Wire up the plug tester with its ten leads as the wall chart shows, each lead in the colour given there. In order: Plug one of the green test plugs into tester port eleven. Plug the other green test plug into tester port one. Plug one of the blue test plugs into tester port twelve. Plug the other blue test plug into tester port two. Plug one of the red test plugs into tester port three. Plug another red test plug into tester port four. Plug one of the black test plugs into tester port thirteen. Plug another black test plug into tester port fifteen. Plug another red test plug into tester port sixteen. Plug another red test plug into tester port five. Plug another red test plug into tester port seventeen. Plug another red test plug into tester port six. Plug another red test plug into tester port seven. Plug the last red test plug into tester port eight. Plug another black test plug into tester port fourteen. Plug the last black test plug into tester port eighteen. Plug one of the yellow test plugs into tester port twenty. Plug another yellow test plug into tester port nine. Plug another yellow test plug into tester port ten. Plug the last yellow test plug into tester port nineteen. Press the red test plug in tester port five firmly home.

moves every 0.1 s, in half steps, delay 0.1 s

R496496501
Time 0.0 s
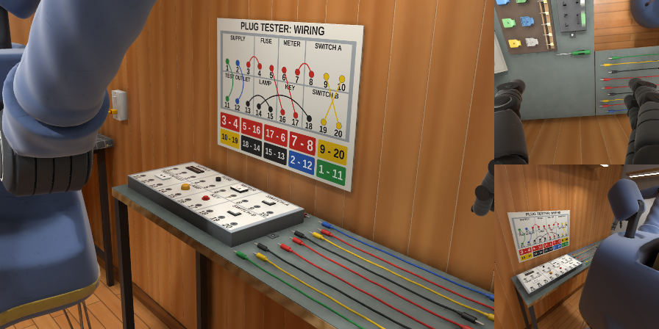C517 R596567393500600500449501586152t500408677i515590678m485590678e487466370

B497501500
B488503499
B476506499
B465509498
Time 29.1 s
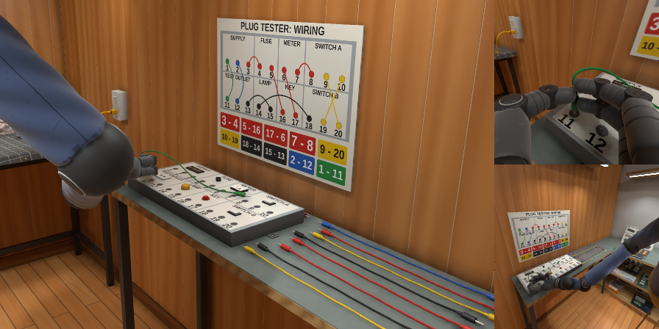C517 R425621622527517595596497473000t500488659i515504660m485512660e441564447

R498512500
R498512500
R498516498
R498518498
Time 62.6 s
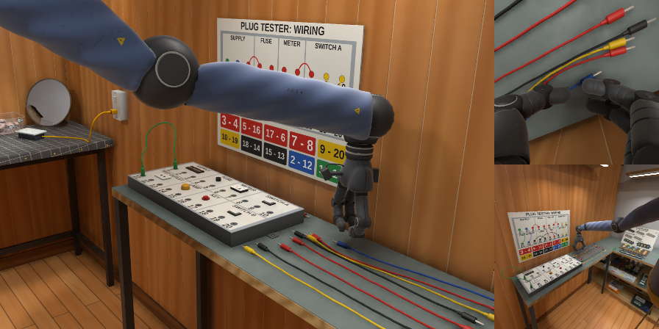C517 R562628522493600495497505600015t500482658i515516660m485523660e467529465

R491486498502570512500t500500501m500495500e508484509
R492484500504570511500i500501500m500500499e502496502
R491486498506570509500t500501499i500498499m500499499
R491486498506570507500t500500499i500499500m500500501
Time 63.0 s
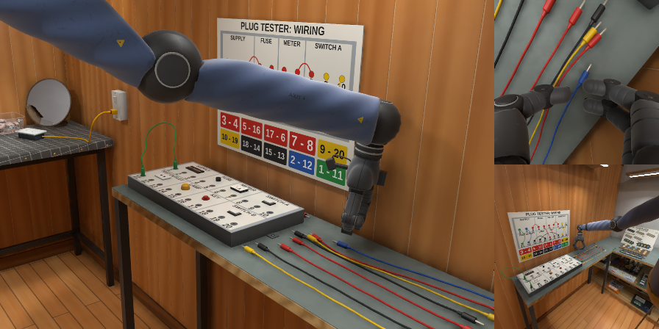C517 R561626522484599506552504585013t500482658i515516660m485520659e466531465

R489488498507570505500t500501499i500499499m500498500
R490488500507568505500t500502499i500499499
R490490500507568503500t500499501i500501501m500498500
R490486500504570501500
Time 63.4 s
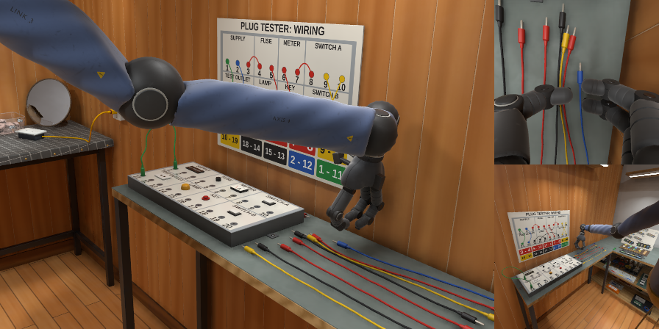C517 R561624522486598517584503555011t500483657i515516659m485518659e456543466

R488488500504570499500
R490488502502570498500
R490488502502570498500
R491488504499570496500
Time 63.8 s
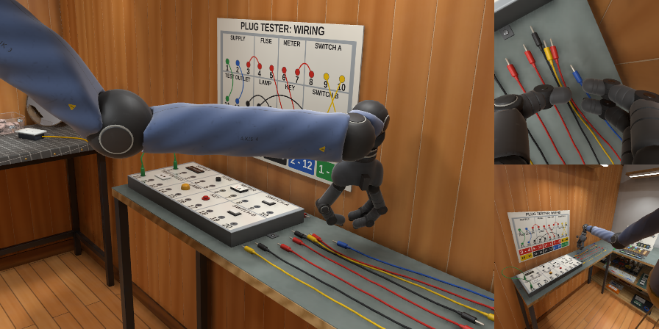C517 R559623522497597523600502506013t500482659i515517660m485517660e441557470

R493488504499570496500
R491488504497570496500
R493488504495570497500
R493488506496568499500
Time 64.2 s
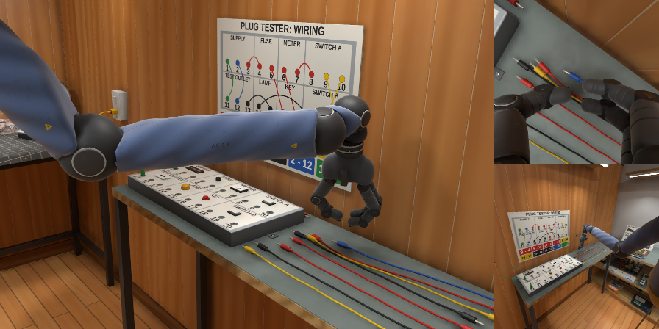C517 R558621522509598520589500455013t500481659i515517660m485517660e430567468

R493488506494570499500
R493488504494570501500
R493488506495570503500
R495488505493570506500
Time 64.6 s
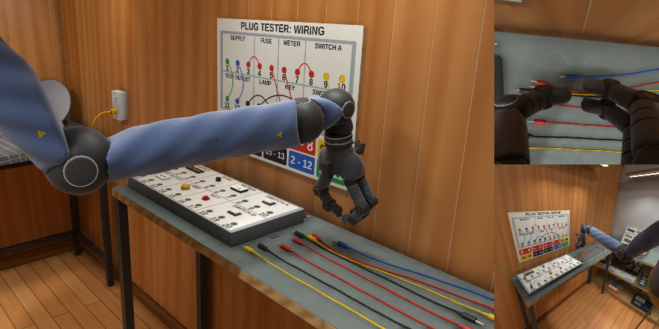C517 R558619522515599508550499413013t500481659i515517660m485517660e429570463

R495488505493568507500
R495488505494568509500
R497488507496570511500
R499488506496570513500
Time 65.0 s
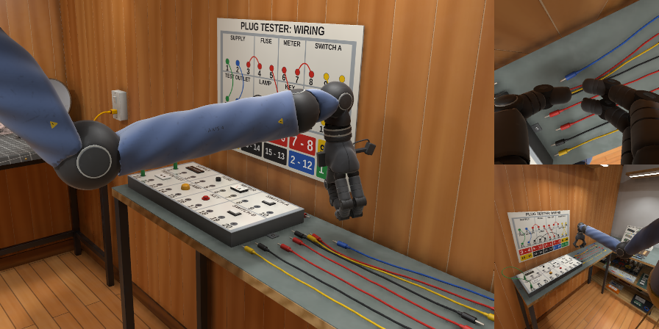C517 R557617523509600497501497400013t500481659i515517660m485517660e435565464

R504490507499568515500
R504494509501568514500
R506496507503568514500
R505498505505566515500
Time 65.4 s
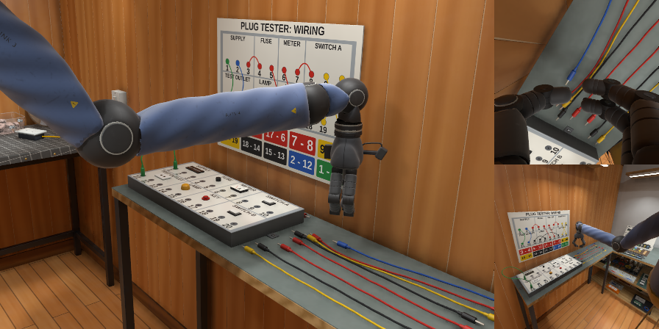C517 R558617524498600497459496409013t500481659i515517660m485517660e442556470

R507500505507564515500e534450536
R505502505507558515500
R505502503506546511500
R507500507505530505500
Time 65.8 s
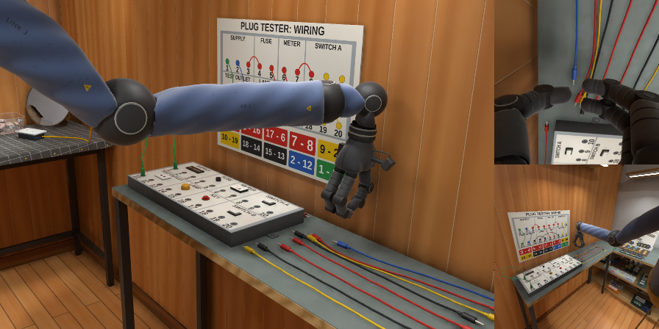C517 R560618526487599505426494434013t500481659i515517660m485517660e447549476

R503502505502516502500
R501498504500506500500
hold
hold
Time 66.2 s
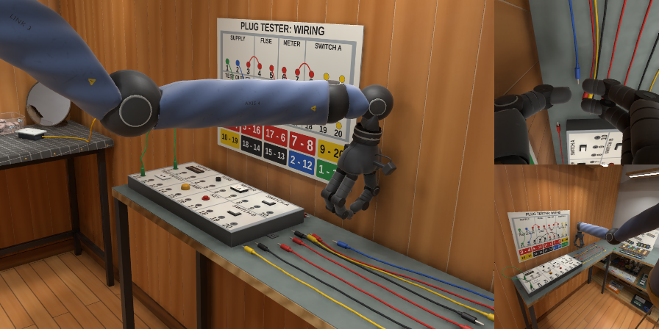C517 R561619526486599507421494439013t500481659i515517660m485517660e448547478

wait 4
R498494498
hold
hold
hold
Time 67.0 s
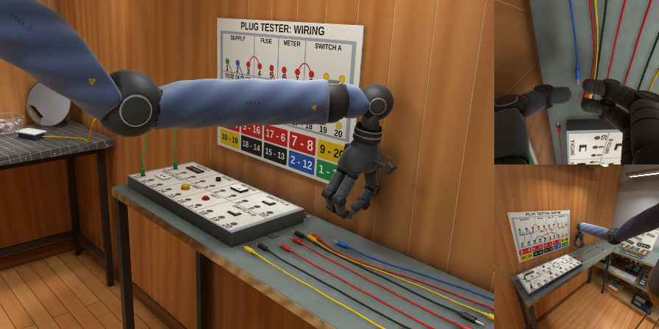C517 R561619526487599507421494439013t500481659i515517660m485517660e448547478

R497512496500498500500
R499528494500494500500
R500548488500490502500
R501562485502488502500
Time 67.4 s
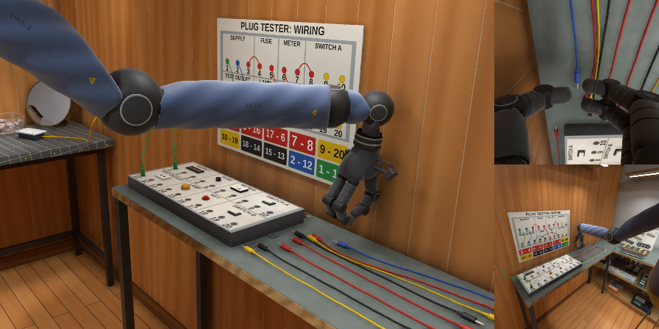C517 R561627524485599507424493435013t500481659i515517660m485517660e449545478

R499566486502488500500
R498556492500492500500
R497542495500496498500e524474499
R497528496e518480498
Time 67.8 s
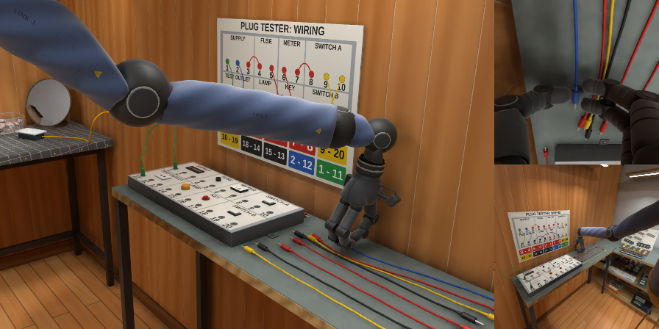C517 R562639523484598506428493431013t500481659i515517660m485517660e452541478

R496514499e514484499
Re514482499
hold
hold
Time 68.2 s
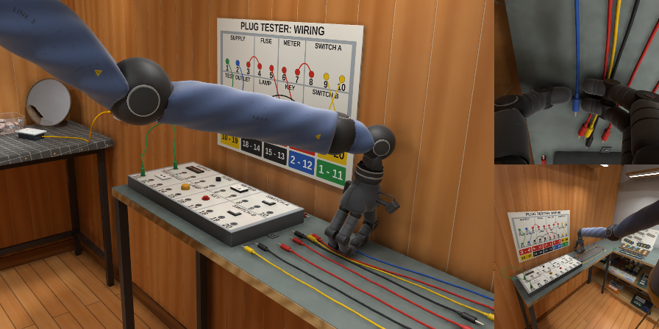C517 R562640523485599506428493431013t500481659i515517659m485517660e452542478

Rt500504500i500497501m500496500
Rt500505500i500496500
Ri500496501m500495500
Rt500504500i500496501m500495500
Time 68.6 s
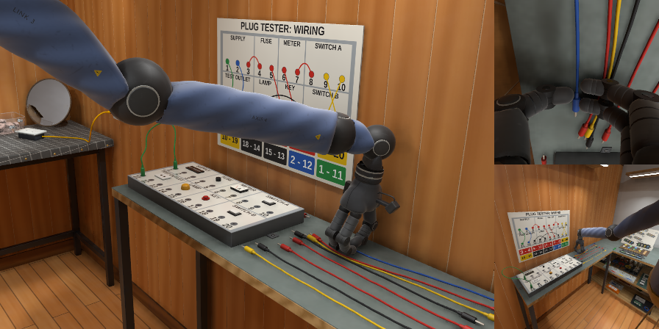C517 R562640523485599506428493431005t500486658i515513659m485514660e452542478

Rt500499500i500496501m500501500
Ri500496501m500501500
Ri500496501
Ri500496501
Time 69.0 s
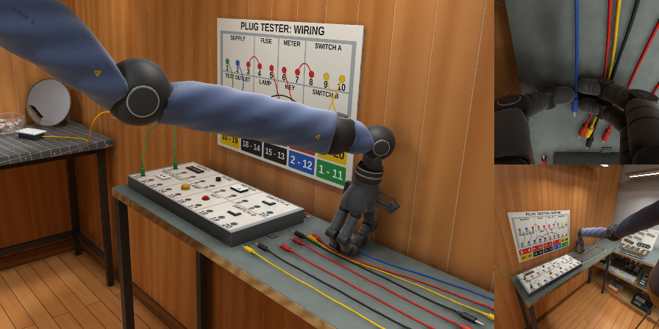C517 R562640523485599507428494431003t500485659i515508659m485514660e452542478

Ri500496501
Ri500496501
Rt500501500i500501501
Rt500503499i500501500m500498499
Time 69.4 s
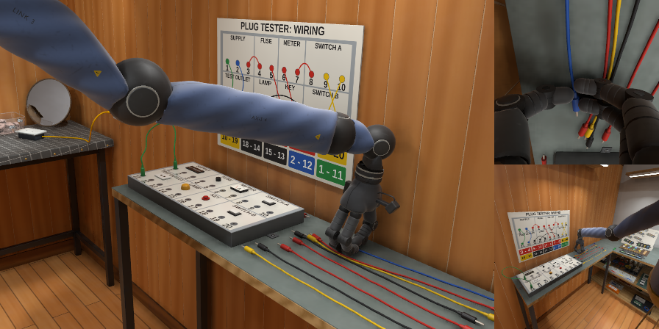C517 R562640523485599507428494431002t500485659i515505659m485514660e452542478

Rt500504499i500500499m500497499
Ri500499500
Rt500503499
R493490497
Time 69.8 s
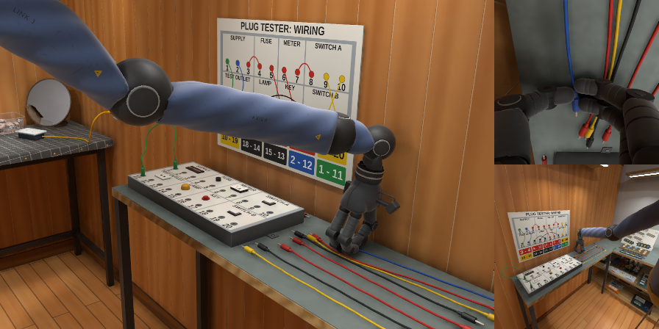C517 R562640523485599507428494431001t500486659i515506659m485513660e452542478

R493480497
R496464499t500503498i500498499m500497499
R496450501t500502499i500499500
R498450500m500498500
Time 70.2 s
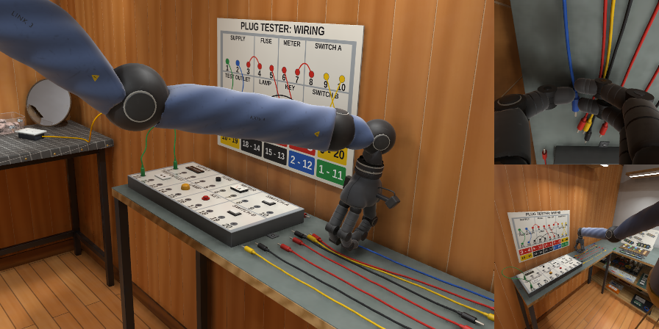C517 R562634523485599507428494431001t500486659i515506660m485513660e450545477

R498460498m500498499
R498476498
Ri500498499m500498499
hold
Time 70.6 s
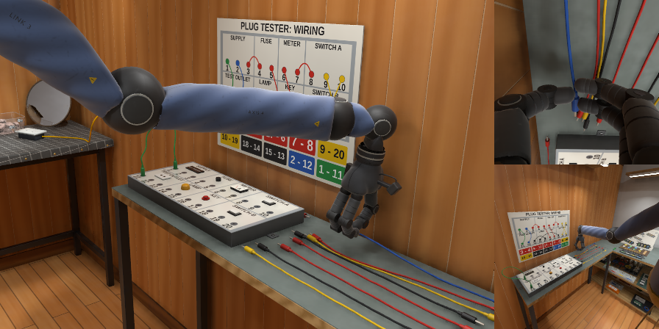C517 R562629523485599507428494431001t500486659i515506660m485513660e450545477

R496496499
hold
R494492501
R491474506t500503498m500497499
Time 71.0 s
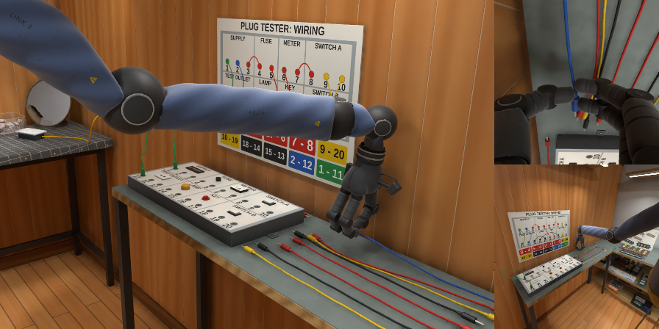C517 R562629523485599507428493431001t500486659i515506660m485513660e449546477

R484454511500496500500i500498499
R468438523497484496500
R446430535494470493500t500504498i500497499
R424434548492458489500t500505497i500497498m500496498
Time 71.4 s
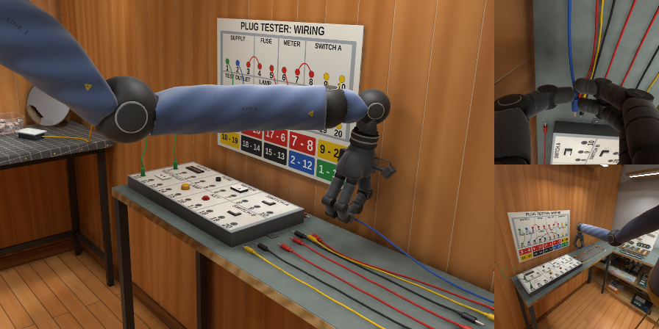C517 R554616528488599502439495421001t500486659i515506660m485512660e443553475

R410440551491454487500i500496498
R405448554493450485500t500506497m500495498
R401452555494448483500i500496498
R399456555496448482500t500507496
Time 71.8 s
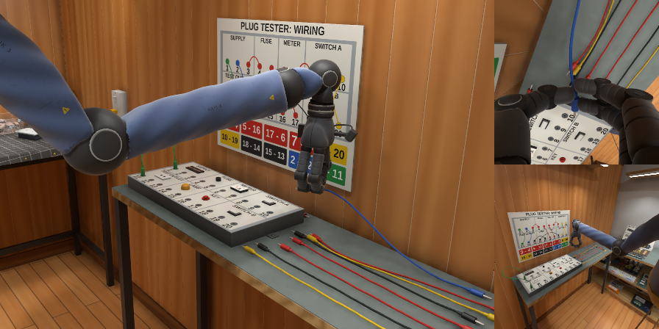C517 R534605539502600495470496405000t500486659i515505660m485512660e431566468

R398456553496448482500i500495498m500494498e444548477
R398458553498450480500
R399462555502450477500i500495497
R399464555505450474500
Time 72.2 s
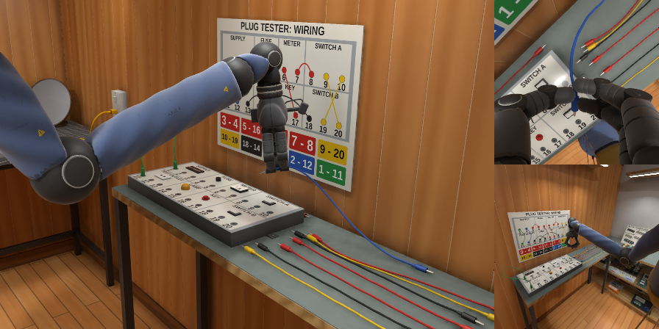C517 R517598549518598497501497400000t500486659i515505660m485512660e420576461

R399466557507450474500
R400468559509450474500
R400470559511452473500
R400472559515454473500
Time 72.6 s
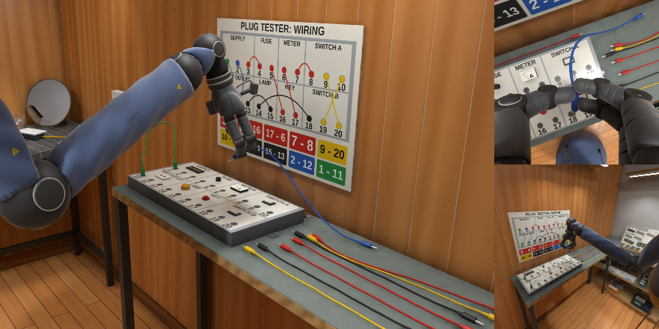C517 R496591561536593512536499407000t500486659i515505660m485512660e409583452

R400474559517456474500
R400478561521456473500
R402480563523458473500
R402482563527460474500e430528457
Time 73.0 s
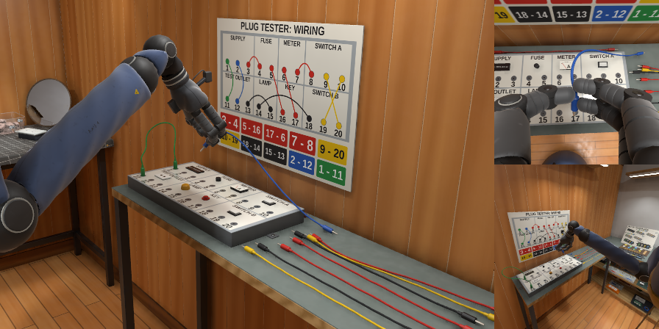C517 R474586576546580540565501424000t500486659i515504660m485512660e398589443

R402482563530462476500e434524456
R402486561530464478500e438522453
R400490561533466479500
R398496559534468479500
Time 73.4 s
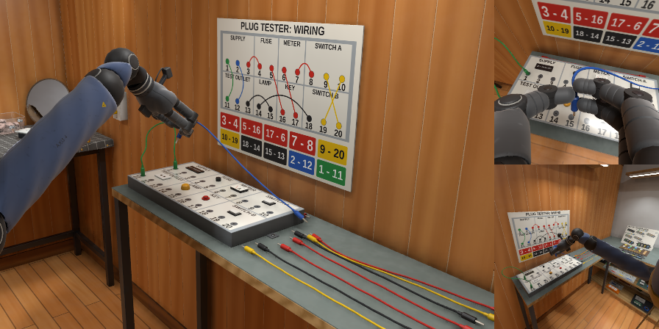C517 R456584587544564563580503440000t500486659i515504660m485512660e389593432

R395504556535472481500e456512444
R398524541537474482500e458508433
R407548523538476484500e452506422
R428576498536478487500e459502408
